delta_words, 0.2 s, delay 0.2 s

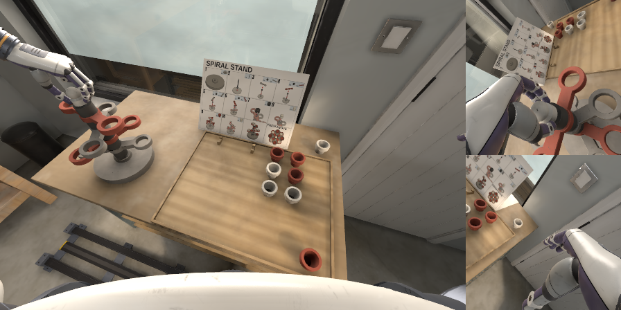R 450 244 178, 0 100 0, 0 0 100, 96, tips 15 -12 123, 21 106 124, 4 106 125, -13 107 122, -28 104 102. L -437 294 433, 2 100 2, -96 3 -27, 30, tips 15 -23 124, 24 -68 125, 6 -69 126, -10 -42 56, -22 -42 50. Base. Head 0 52. Camera 593, 0 79 62, 100 0 0

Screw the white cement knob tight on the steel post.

R right 0 L away 1 tipnear 1 ccw 44 tipright 1 open 12t500505500i500494500m500493500r500502506l500501504 B500500500
